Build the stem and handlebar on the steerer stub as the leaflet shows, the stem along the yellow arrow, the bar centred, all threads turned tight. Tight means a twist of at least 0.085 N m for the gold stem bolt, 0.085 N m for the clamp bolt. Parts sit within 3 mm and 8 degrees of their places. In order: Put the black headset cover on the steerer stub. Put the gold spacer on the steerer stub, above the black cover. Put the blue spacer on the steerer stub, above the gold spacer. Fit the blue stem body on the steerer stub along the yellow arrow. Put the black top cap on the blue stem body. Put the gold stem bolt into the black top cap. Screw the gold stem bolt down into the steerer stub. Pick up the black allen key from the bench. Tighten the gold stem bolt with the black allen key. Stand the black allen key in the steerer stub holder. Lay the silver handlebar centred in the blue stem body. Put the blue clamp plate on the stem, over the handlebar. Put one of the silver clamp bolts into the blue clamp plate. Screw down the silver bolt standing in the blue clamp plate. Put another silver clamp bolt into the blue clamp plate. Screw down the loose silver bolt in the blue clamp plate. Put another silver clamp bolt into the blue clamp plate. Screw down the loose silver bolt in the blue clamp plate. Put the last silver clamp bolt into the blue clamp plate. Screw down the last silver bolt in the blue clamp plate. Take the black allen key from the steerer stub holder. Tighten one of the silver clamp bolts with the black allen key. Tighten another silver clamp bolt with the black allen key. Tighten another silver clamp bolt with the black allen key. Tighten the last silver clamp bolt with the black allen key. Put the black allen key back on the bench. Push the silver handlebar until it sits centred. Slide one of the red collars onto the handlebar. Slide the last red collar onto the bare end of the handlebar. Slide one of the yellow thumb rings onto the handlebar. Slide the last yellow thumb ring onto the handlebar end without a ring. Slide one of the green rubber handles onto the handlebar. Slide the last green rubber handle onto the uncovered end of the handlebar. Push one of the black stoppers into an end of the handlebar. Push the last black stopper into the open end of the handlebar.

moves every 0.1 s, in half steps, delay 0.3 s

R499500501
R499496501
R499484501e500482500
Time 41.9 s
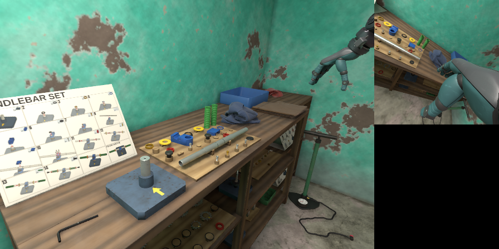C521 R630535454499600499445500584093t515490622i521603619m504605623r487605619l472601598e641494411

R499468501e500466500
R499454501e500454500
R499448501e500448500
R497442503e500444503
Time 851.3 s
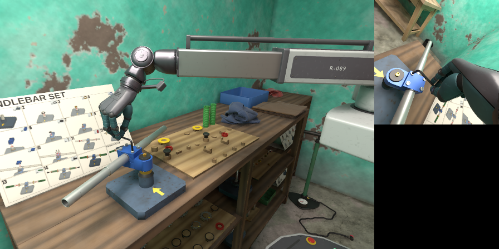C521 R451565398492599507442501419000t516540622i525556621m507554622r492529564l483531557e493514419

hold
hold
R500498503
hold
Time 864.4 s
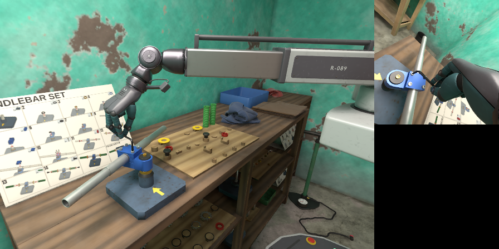C521 R452565399492599510432502426000t515540622i524555621m506554623r492529564l483531557e497513418

R497500500500490500500
R497500500500492500500
R499500501500492500500
R500498503500498500500
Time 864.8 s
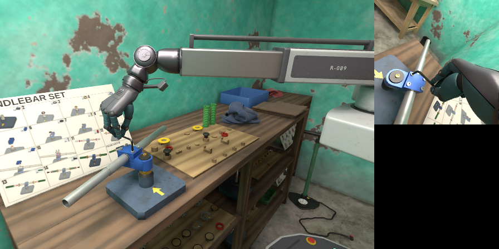C521 R451564398492599509440502420000t515540622i524555621m506554623r492529564l483531557e495513418

R501498504500504500500t502516493m499492496
R503500506499506501500
R504500507499506501500
R503498506500504500500
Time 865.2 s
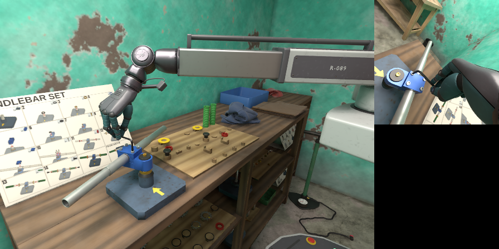C521 R451565398491599509442502418000t515540622i524555621m506554623r492529564l483531557e494513418

hold
hold
hold
R507500507500512500500
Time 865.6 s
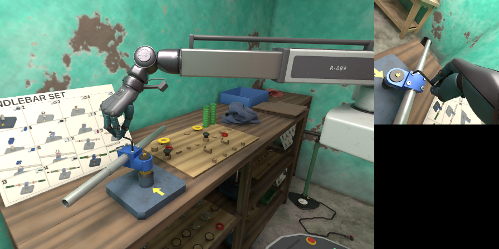C521 R451565398491599509439502420000t515540622i524555621m505554623r492529564l483531557e495513419

R512498510500526500500
R512498510500530500500
R512498510500530500500
R512500510500530500500
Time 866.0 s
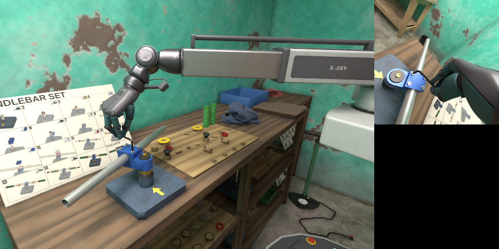C521 R453565399492599510432502427000t515540622i524555621m505554623r492529564l483531557e498513418

R512498510500528500500
R514498509500528500500
R514498509500530500500
R515500508500530500500
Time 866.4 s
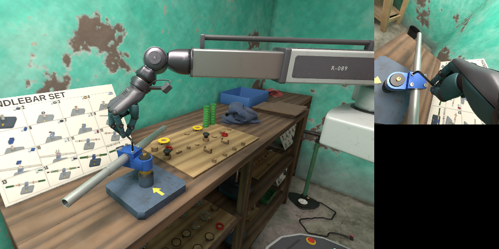C521 R455565401495599511417502444000t515540622i524555621m505554623r492529564l483531557e504513415

R515500508500530500500
R517498506500530500500
R515498505500528500500
R515500505500528500500t501516493
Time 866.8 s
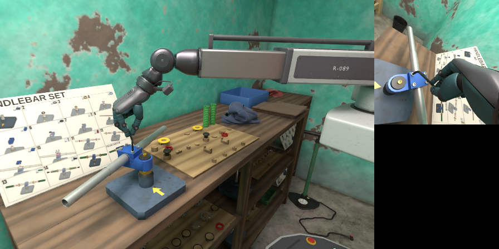C521 R458565402498599512408502462000t515540622i524555621m505554623r492529564l483531557e508513412

R515500505501530499500
R516498502501530499500
R514498500500530500500
R516500502500530500500
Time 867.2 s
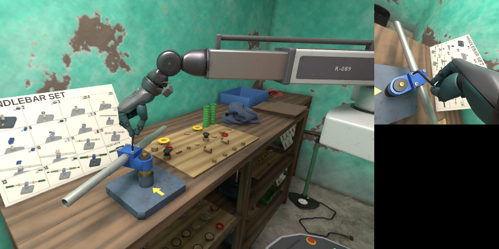C521 R462565403501599512401503487000t515540622i524555621m505554623r492529564l483531557e514513407

R517500501500528500500
R516500499500528500500
R516500499501530499500
R516500496501530499500
